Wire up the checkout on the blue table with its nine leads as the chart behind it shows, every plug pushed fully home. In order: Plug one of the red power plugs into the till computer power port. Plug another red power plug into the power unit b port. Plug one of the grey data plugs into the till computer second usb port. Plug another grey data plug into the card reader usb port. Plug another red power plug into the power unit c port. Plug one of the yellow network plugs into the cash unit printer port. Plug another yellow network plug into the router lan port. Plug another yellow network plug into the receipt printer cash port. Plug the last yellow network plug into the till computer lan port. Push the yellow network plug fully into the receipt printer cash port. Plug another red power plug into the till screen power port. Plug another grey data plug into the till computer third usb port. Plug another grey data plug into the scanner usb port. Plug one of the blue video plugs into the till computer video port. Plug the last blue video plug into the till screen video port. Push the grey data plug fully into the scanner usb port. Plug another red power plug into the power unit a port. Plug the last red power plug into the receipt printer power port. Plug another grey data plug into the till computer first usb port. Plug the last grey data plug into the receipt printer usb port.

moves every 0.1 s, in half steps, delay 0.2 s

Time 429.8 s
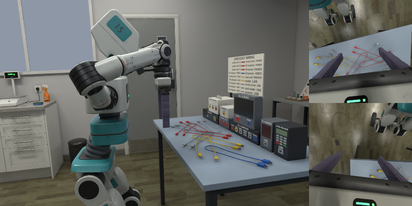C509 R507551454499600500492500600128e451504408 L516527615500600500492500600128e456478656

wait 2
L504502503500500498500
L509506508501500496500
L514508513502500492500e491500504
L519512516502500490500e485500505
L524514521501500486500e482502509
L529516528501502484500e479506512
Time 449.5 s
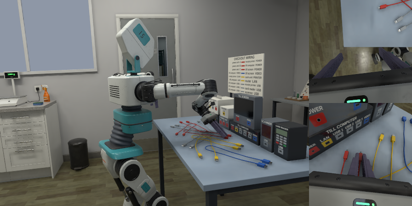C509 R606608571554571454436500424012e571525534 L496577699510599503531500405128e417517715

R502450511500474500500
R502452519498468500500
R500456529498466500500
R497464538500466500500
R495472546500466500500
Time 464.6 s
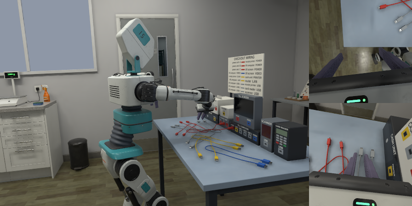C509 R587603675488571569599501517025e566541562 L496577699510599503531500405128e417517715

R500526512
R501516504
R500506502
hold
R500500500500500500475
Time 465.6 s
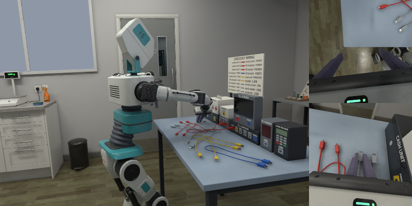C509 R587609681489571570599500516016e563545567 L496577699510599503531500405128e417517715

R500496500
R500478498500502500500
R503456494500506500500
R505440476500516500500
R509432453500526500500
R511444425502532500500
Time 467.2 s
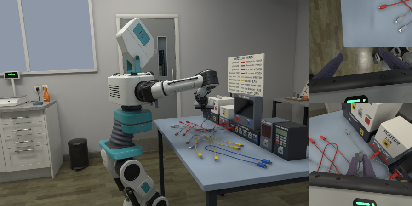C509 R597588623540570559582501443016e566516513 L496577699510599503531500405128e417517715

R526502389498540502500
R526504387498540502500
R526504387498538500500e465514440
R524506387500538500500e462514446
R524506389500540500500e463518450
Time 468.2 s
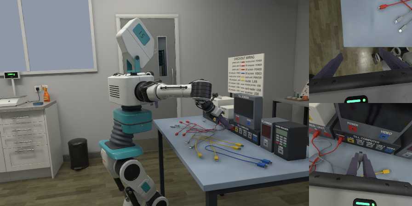C509 R613593567568570519527501404016e551525484 L496577699510599503531500405128e417517715

R551536500
R527520505500500500500
R507506504
hold
hold
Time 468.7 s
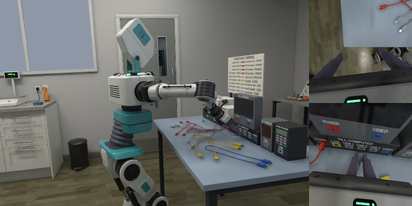C509 R625602564570571512517500401016e556526490 L497577699510599503531500405128e417517715

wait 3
R510500500499500504500
R520498500499502506500
R520498502
R514498503
R512500502
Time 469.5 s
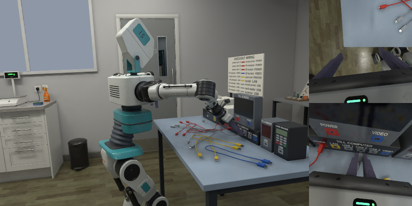C509 R628602564568573511516500401016e557525492 L496577699510599503531500405128e417517715

R516500503
R522500502
R526500503
R524500503
hold
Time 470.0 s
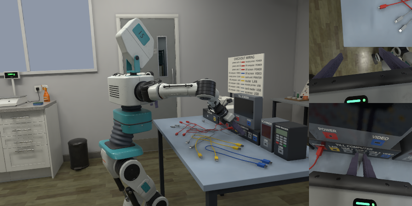C509 R631602565567573511516500401016e558525494 L496577699510599503531500405128e417517715

R506500499
R496500499
R494500499
hold
hold
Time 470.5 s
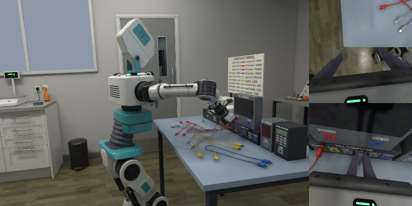C509 R631602565568572511516500401016e558525493 L497577699510599503531500405128e417517715

R496500499500500500510
hold
hold
hold
R488488498
R471470494e484488478
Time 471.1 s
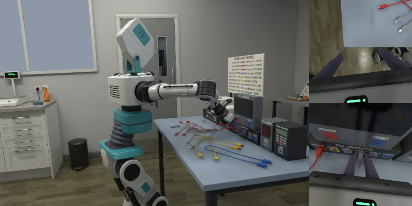C509 R631602565568572511516500401026e558525493 L496577699510599503531500405128e417517715

R453452503500494500500e477486471
R437444518500484500500
R432454544500476500513
R437472569500470500500
R446486589500468500500e519482526
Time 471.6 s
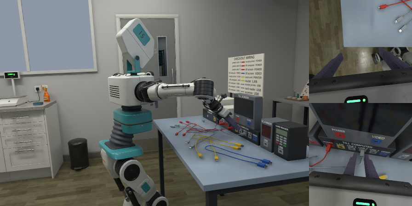C509 R619591567567572517524500403026e552523486 L496577699510599503531500405128e417517715

R454496599500470500500
R462500603500470500500
R465502603500468500500
R471502604500468500500e534488564
R475500605500470500500e532482565
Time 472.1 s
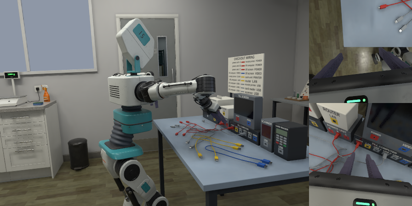C509 R606589590561572534548500412039e559520495 L496577699510599503531500405128e417517715

R477500606500468500500e528486567
R477500606502468500500e523490568
R479500606502468500500e521490571
R484500605500470498500e518492575
R485502605500470498500e514494576
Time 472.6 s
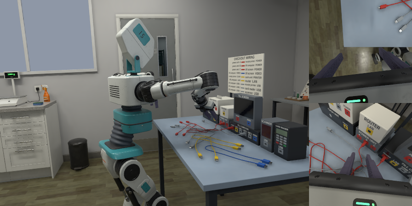C509 R598589622547572552574500433039e568515518 L496577699510599503531500405128e417517715

R485504605502468500500e509496577
R492504604502468500500e505496580
R498508604500468500500
R501516600500470500500
R502524592502472498500
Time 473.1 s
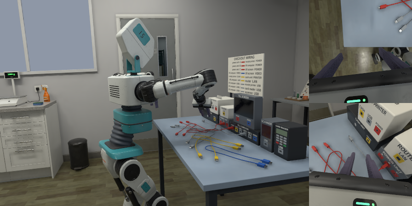C509 R594590651530571563591500458039e570514541 L496577699510599503531500405128e417517715

R505534570502476498500
R504548542502482498500
R503544517502490498500
R504524503500496500500
hold
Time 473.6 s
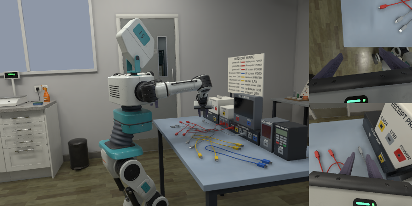C509 R594598670516571569597500478039e569524555 L496577699510599503531500405128e417517715

R500500498
hold
R499494485498504500488
R496484460494508501500
R490474437489510504500
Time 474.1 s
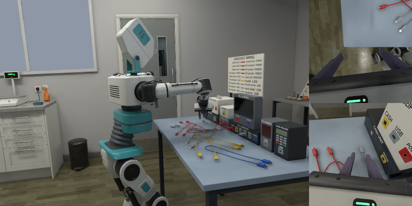C509 R594601670515571569598500479039e569525554 L496577699510599503531500405128e417517715

R488468418485514505500
R486468407483516505500e495434444
R485468401482516507500
R483470399482516509500
R483472399482516509500
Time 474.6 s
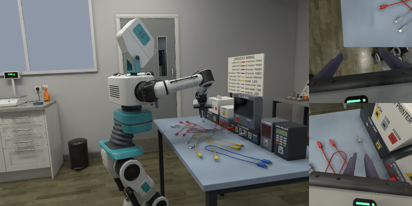C509 R591593650520579558595500467027e569509540 L496577699510599503531500405128e417517715

R481472398482516509500
R481474398482516509500e479466439
R482476397482516511500e477470440
R480478396482518511500
R479478398482518511500e480498435
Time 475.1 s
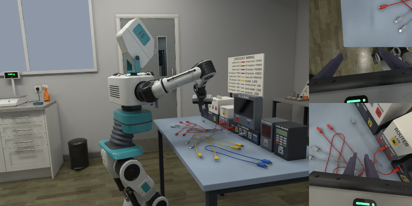C509 R587585625522587544589500455027e565502525 L496577699510599503531500405128e417517715

R479478398484516511500e481512431
R480476396483516513500e477510432
R480476396483516513500
R479474398483516513500
R479472398483516513500
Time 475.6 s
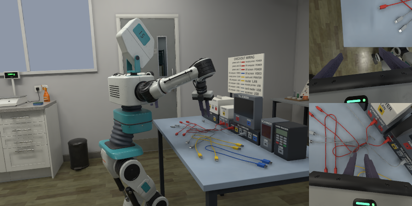C509 R583579597519594527581500441027e559501505 L497577699510599503531500405128e417517715

R477476402485516513500
R478484406485516513500e474534446
R482504423487514512500
R489534451490510510500
R495538475
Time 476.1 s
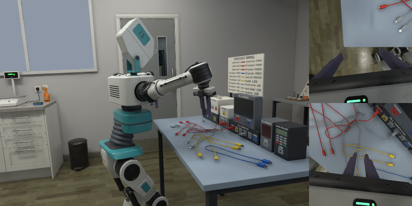C509 R577572568511599511570500428027e550509487 L496577699510599503531500405128e417517715

R498520491
hold
hold
hold
B500500497
